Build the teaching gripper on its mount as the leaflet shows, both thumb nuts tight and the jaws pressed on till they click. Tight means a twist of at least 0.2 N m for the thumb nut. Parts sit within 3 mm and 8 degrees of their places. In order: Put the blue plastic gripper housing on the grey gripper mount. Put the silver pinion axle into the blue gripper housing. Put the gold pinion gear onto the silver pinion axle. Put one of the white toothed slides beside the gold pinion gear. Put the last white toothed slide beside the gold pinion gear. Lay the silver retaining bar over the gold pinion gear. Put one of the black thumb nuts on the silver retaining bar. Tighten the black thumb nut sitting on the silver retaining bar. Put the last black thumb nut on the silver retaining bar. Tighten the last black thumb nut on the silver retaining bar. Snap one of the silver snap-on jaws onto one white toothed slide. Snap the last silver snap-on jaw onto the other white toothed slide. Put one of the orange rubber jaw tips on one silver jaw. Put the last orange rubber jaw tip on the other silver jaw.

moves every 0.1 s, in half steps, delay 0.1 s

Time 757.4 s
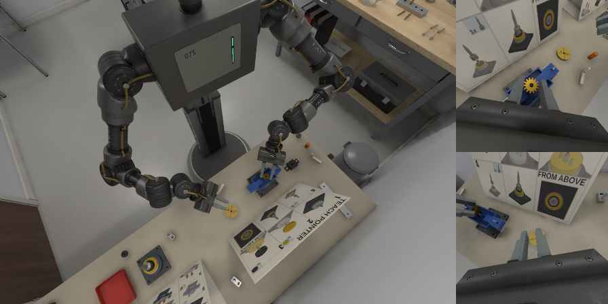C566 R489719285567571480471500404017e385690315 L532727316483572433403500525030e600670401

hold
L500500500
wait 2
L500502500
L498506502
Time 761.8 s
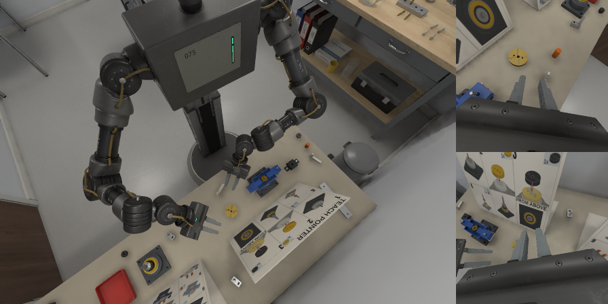C566 R483701263567571480471500404017e384675297 L489735307470573439410500545027e572681378

L453514490
L467510495500504500500
L482506499
hold
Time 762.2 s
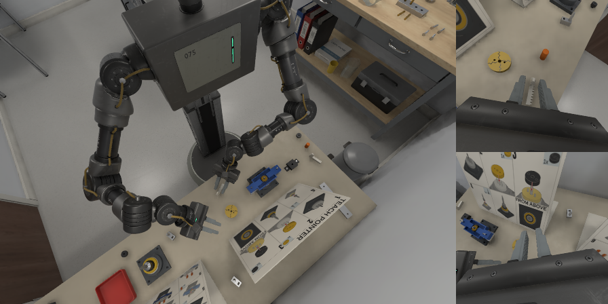C566 R483701262567571480471500404017e384675297 L479738305467573440413500549027e564683374

L500500500
hold
hold
L498510494
L495520488
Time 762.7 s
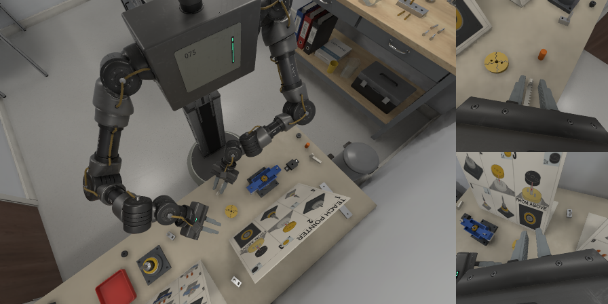C566 R483701262567571480471500404017e384675297 L478739305466573441413500549027e563683373

L493528487502502500500
L493528489
L495524492
L498520496
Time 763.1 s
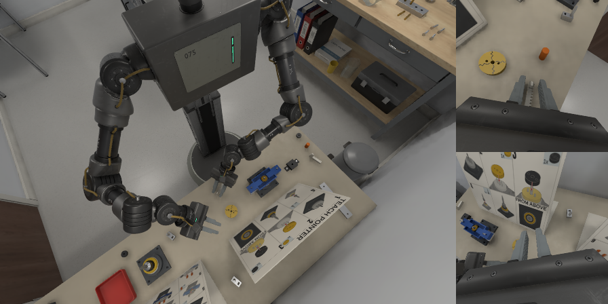C566 R483701262567571480471500404017e384675297 L477744302466574441413500550027e560683372

hold
L500504502
hold
L500500500500500500473
hold
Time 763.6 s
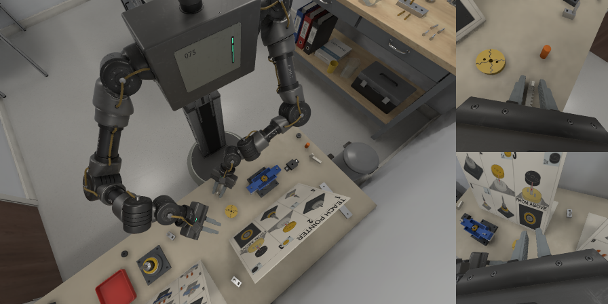C566 R483701262567571480471500404017e384675297 L477746302466574441413500550027e559684372

hold
hold
hold
hold
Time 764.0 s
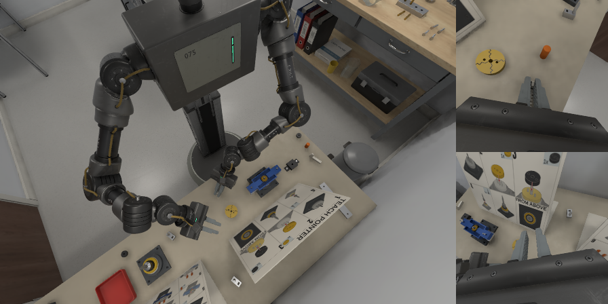C566 R483701262567571480471500404017e384675297 L477746302466574441413500550007e559684372

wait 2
L508486503500502500500
L518470505500504500500
L539456505500508500500
L561450507500514500500
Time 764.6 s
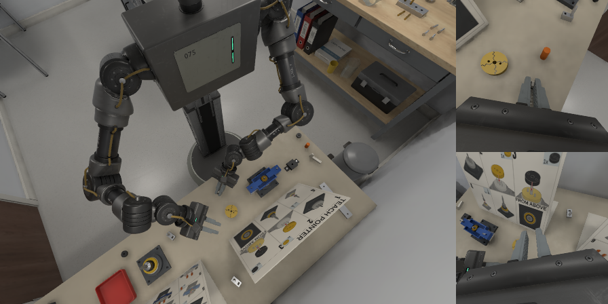C566 R483701262567571480471500404017e384675297 L479742302465574442414500552007e561683372

L581446510500518500500
L591442513500520500500
L597442514500522500500
L597444514500524500500
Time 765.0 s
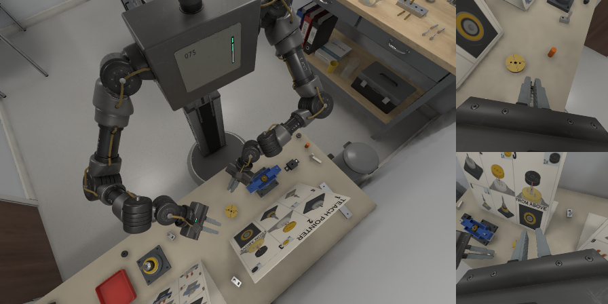C566 R483701262567571480471500404017e384675297 L492733304459573446420500560007e577674374

L599452514500524502500
L597464514500522502500
L591486513500520500500
L581506512502520500500
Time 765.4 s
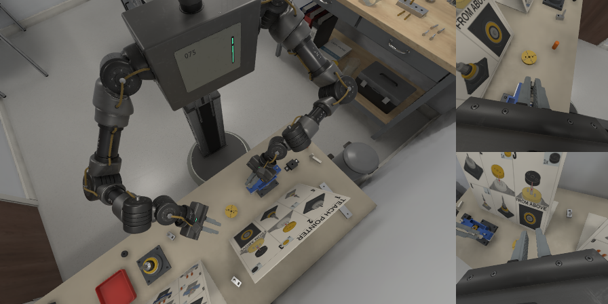C566 R483701262567571480471500404017e384675297 L514723307450573453432500573007e594662380

L565518511502516500500
L551520508500512500500
L533520505
L518518503500504500500
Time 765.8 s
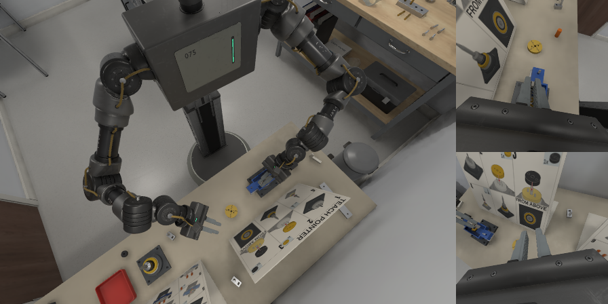C566 R483701262567571480471500404017e384675297 L526726309446573459439500579007e600658385

L506512502
hold
hold
hold
L500500500
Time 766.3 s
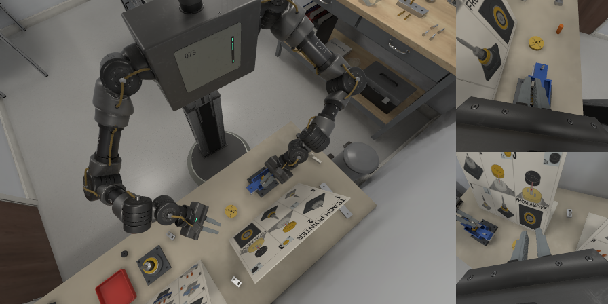C566 R483701262567571480471500404017e384675297 L528728309445573460441500580007e601659386

L500504500
L500508500500498500500
L500508500
L500506500
L500506500
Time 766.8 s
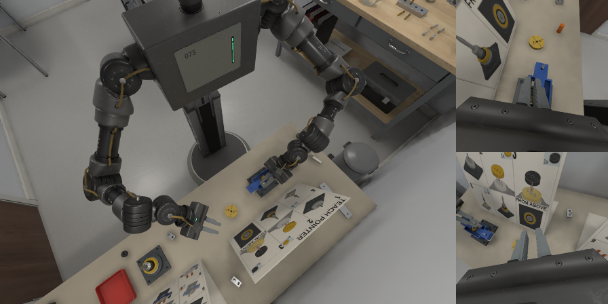C566 R483701262567571480471500404017e384675297 L528729309445573459440500580007e600659386

L500508502
L502508502
L502508500
L500508500
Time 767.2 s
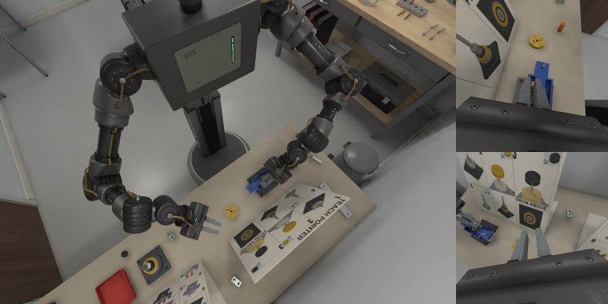C566 R483701262567571480471500404017e384675297 L528731309446573459440500580007e600660386

L498508500
L500508502
hold
hold
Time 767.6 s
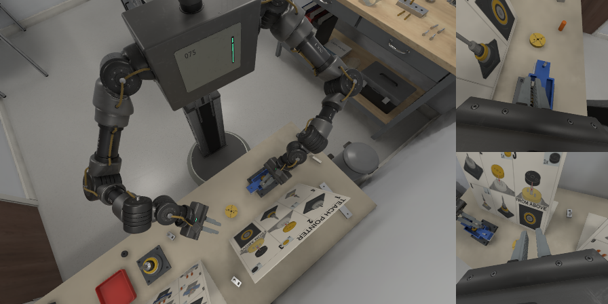C566 R483701262567571480471500404017e384675297 L528732309445573459440500580007e599661386

hold
L500500500500500500510
hold
hold
hold
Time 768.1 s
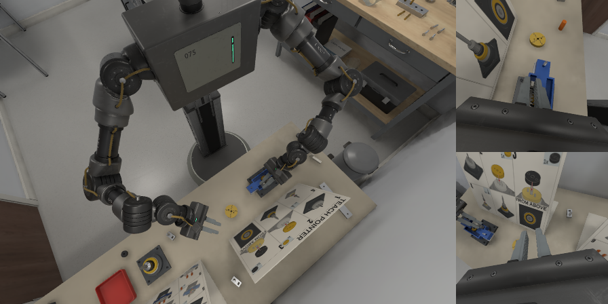C566 R483701262567571480471500404017e384675297 L528733309446573459440500580017e599661386

L500500500
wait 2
L500484500
L500466500500500500509
L504450502500498500500
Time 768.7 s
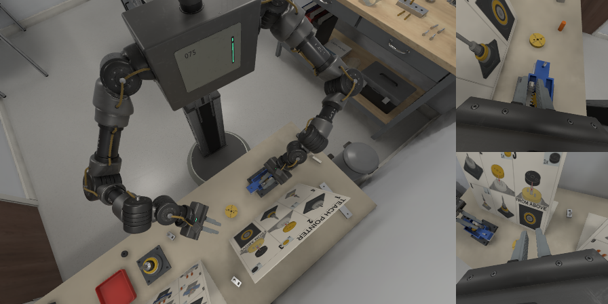C566 R483701262567571480471500404017e384675297 L528732309445573459440500580017e600661386

L508444505500492500500
L519456513500484500500
L530478520500474500500
L540496523500466500500e524500548
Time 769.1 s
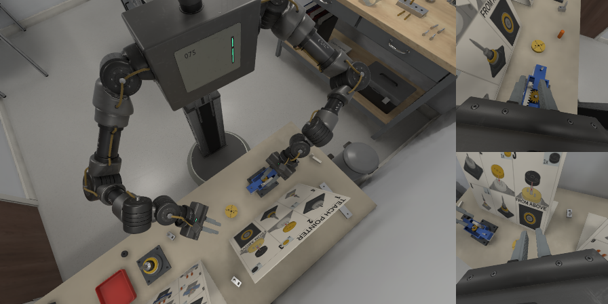C566 R483701262567571480471500404017e384675297 L531722311449573455434500575026e604656389

L546508526500464500500e520506555
L548514528500462500500
L548514528500460500500
L549514530500458500500
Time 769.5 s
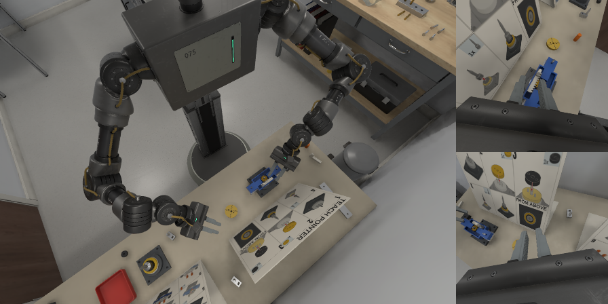C566 R483701262567571480471500404017e384675297 L540723316462574444417500556026e608657399

L549514530500460500500
L551516530500460500500
L551516530500460500500
L551516532500460500500
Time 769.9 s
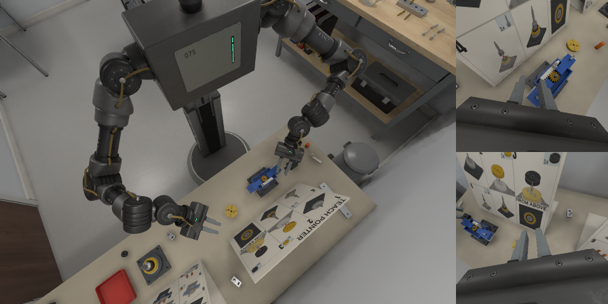C566 R483701262567571480471500404017e384675297 L550726322479574436405500530026e609661411

L551514532500458498500
L551514532500458498500
L549516532502460500500
L549516534500460500500
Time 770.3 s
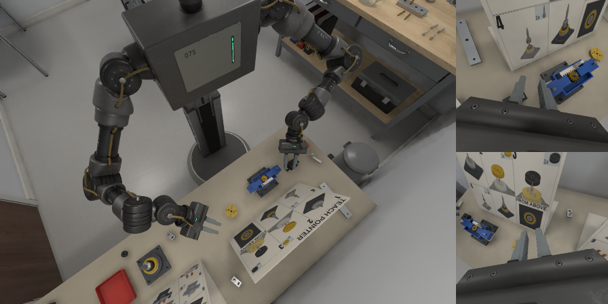C566 R483701262567571480471500404017e384675297 L561729329499574433400500502026e609664420

L549514532500460500500
L551516534500460500500e494512529
L551514534500460500500
L551514536500458500500
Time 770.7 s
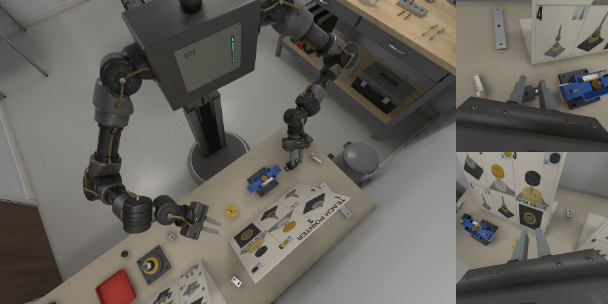C566 R483701263567571480471500404017e384675297 L571732335517574435403500475026e608667427

L549514536500460500500
L549516536500460500500
L549516536502460498500
L549514534502460498500
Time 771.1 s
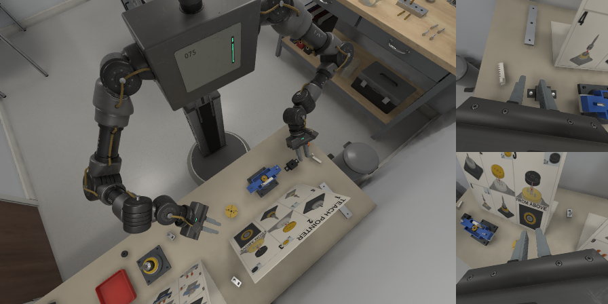C566 R483701262567571480471500404017e384675297 L579735342532575441412499452026e607669432

L547512532500462500500
L540510529500468500500
L532510526500474500500
L526508518500478498500
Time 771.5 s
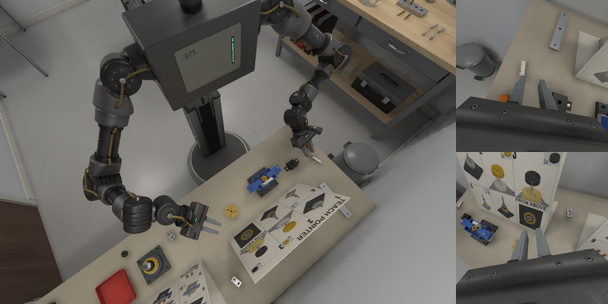C566 R483701262567571480471500404017e384675297 L589738349546575453429500430026e605671434

L517506511500484498500
L510502505
hold
hold
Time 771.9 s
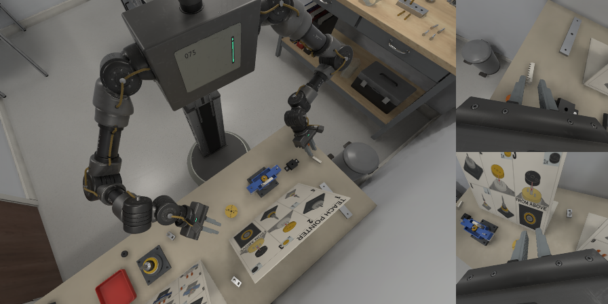C566 R483701262567571480471500404017e384675297 L592739351551575457436500423026e606670431

hold
L506510496
L509520491
L511528491
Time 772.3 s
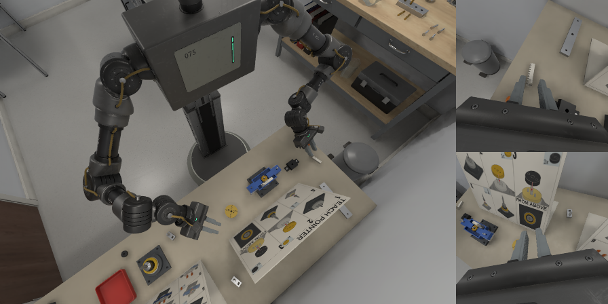C566 R483701262567571480471500404017e384675297 L593740351551574457436500423026e605671432

L509528491500500502500
L507524493
L504518498
L502510500
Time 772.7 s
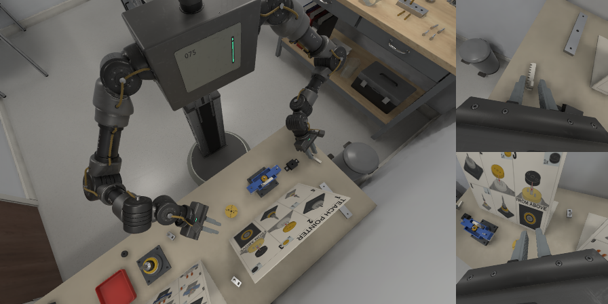C566 R483701262567571480471500404017e384675297 L594745349551575458436500423026e602675434

hold
hold
L500500500500498500473
hold
L498500500500500500500
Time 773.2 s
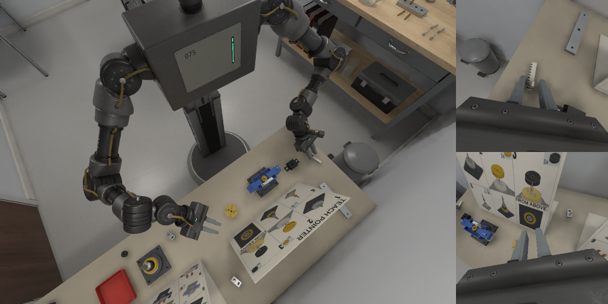C566 R483701262567571480471500404017e384675297 L595746349551575458436500423026e602675434

hold
hold
hold
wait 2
L496486498500504500500
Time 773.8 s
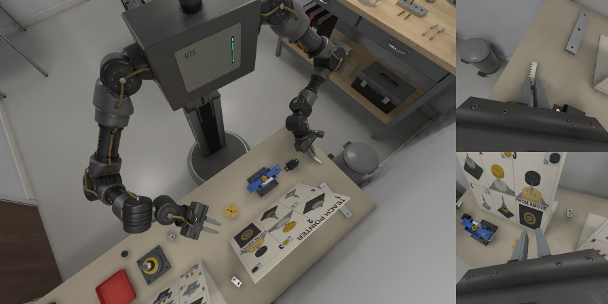C566 R483701262567571480471500404017e384675297 L595746349551575458436500423007e602675434

L490474495500508500500
L479470488500518500500
L469474484500528500500
L458476479500536500500
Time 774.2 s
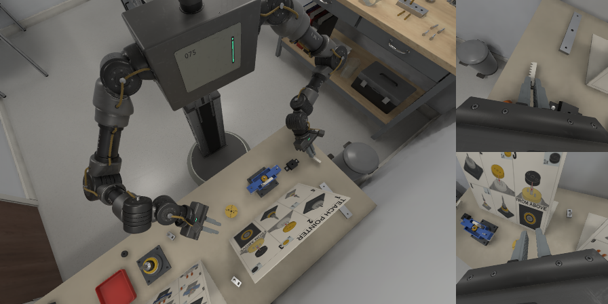C566 R483701262567571480471500404017e384675297 L592742348548575455432500427007e603674435

L452476478500540500500
L450476476500542500500
L450478478500542500500
L448478478500542500500
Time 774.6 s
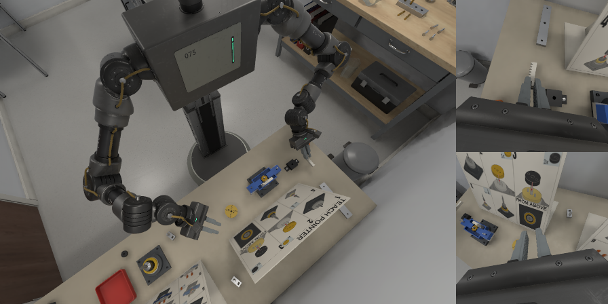C566 R483701262567571480471500404017e384675297 L584737344535575444415500448007e605671436

L448476478500542502500
L448476478500542502500
L448478480500542502500
L448478480500542500500
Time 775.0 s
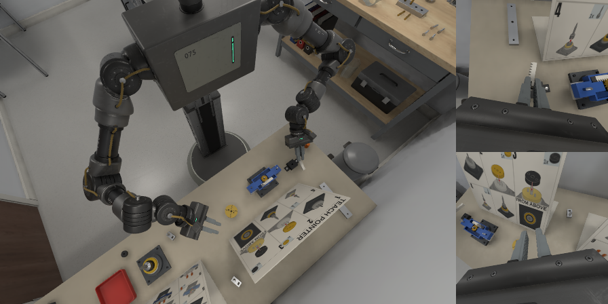C566 R483701262567571480471500404017e384675297 L573733339517575436403500475007e608667434

L450478480500542500500
L448476480500542500500
L448476480500542502500
L446476480500542500500
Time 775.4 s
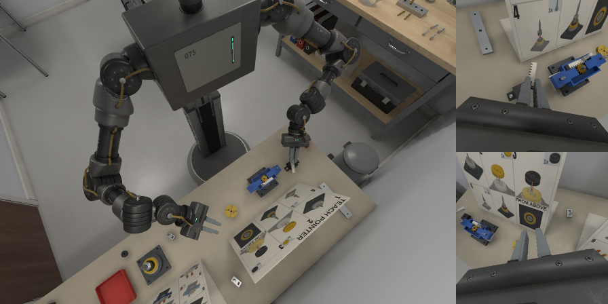C566 R483701262567571479471500404017e384675297 L563728335498575434400500503007e610664429

L448478482500542500500
L446480482500544500500
L448484482500542502500
L449490484500542502500
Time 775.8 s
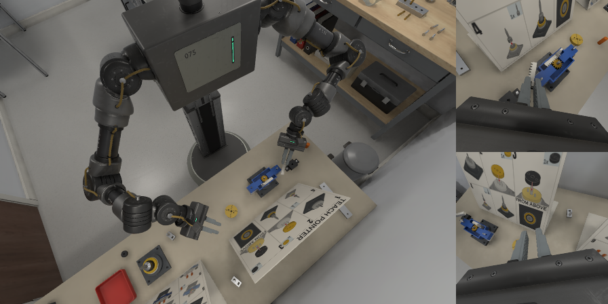C566 R483701262567571479471500404017e384675297 L554724332481575436404500529007e611661421

L451494484500542500500
L451500484500542500500e494490444
L453506484500540500500
L457510487500536500500
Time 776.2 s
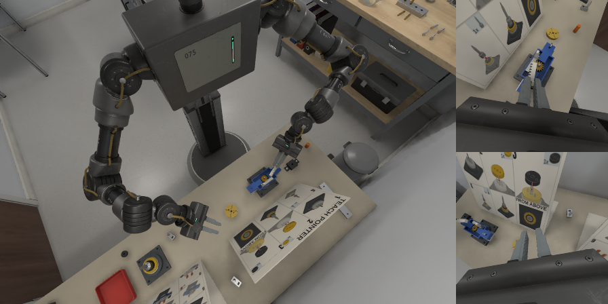C566 R483701263567571479471500404017e384675297 L542723328461575446419500559007e611659412

L461512489500534500500
L467512491500528500500
L475514494500522500500
L484514495500514500500
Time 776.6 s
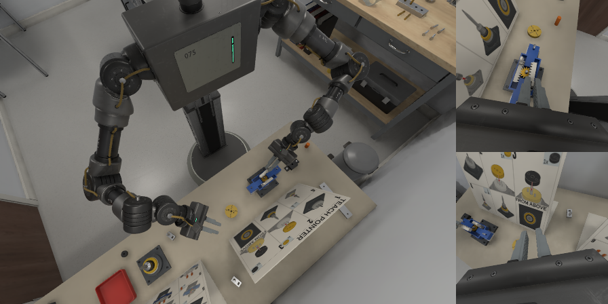C566 R483701262567571479471500404017e384675297 L534725326450575457435500576007e608659403

L492516497
L496510498500502500500
hold
L500500502
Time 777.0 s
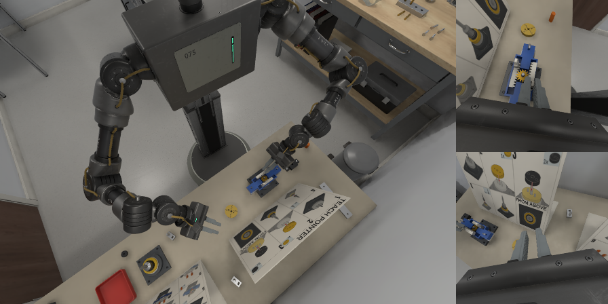C566 R483701262567571480471500404017e384675297 L532728325447575460440500580007e606660400

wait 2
L500502500
L500506500
L498510500
L500510500
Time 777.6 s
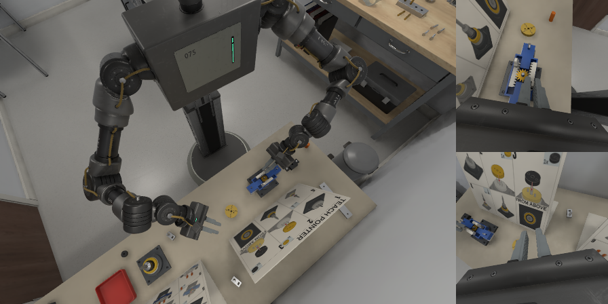C566 R483701262567571480471500404017e384675297 L532729325447575460440500580007e606661400

L500508500
L500508500
L500510500
L500508500
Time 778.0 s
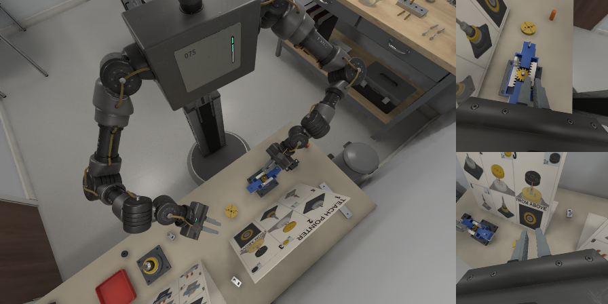C566 R483701262567571480471500404017e384675297 L532730325447575460440500580007e606662400

L500508500
L500508500
L500508500
L500506500
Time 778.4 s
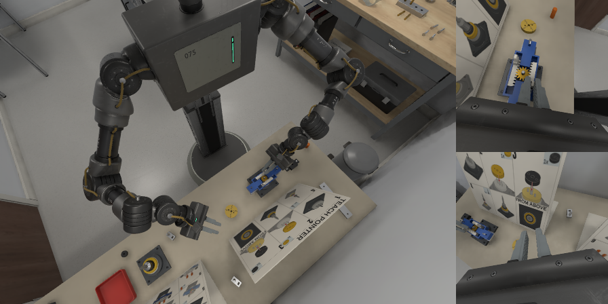C566 R483701262567571480471500404017e384675297 L532732325447575460440500580007e605663400

hold
hold
L500502500502500500510
hold
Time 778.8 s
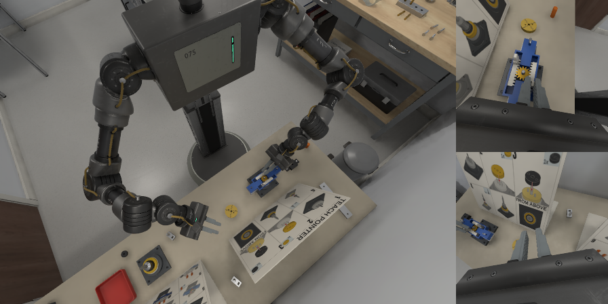C566 R483701262567571480471500404017e384675297 L532733325447575460440500580007e605663400

hold
hold
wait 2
L500484502
L504468502500498498531
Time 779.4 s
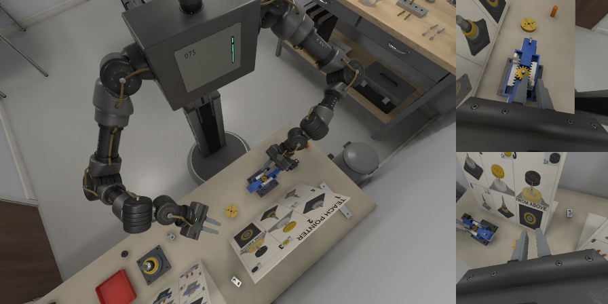C566 R483701262567571480471500404017e384675297 L532733325447575461440499580017e605663400

L516460501500492498500
L530462504500486498500
L551474506502476498500
L567486505504466498500
